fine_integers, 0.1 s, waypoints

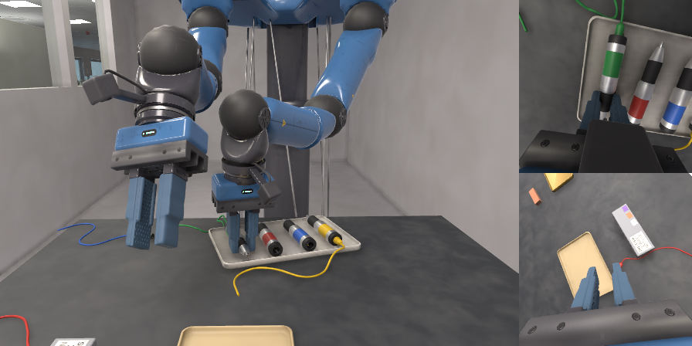R 849 -109 999, 55 4 -83, -20 -96 -18, 24. L 601 -53 884, -13 -6 -99, -39 92 0, 19. Camera 1213 42 1158, -97 -10 -24, -10 99 -1
84866,-10868,99864,-28783,3695,-8602,2401,60113,-5299,88387,5935,-29383,459,1889

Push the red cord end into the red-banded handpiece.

84840,-10887,99898,-28729,3754,-8643,2904,60106,-5304,88383,5985,-29365,485,3989
